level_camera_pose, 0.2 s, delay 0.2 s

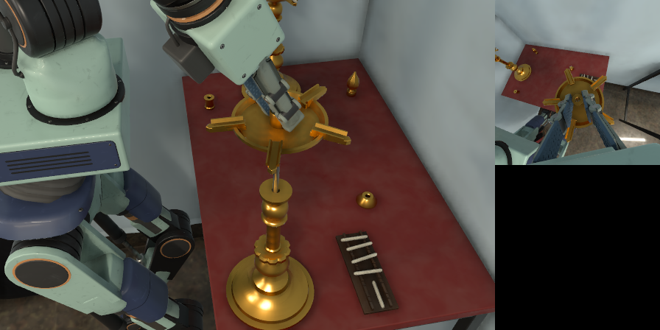R 33 340 429, 39 87 31, 62 0 -79, 23. Base. Camera 1466, 0 71 70, 100 0 0
R508585357539587531562500421023 B500500500

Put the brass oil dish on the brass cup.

R508587357539587531562500421009
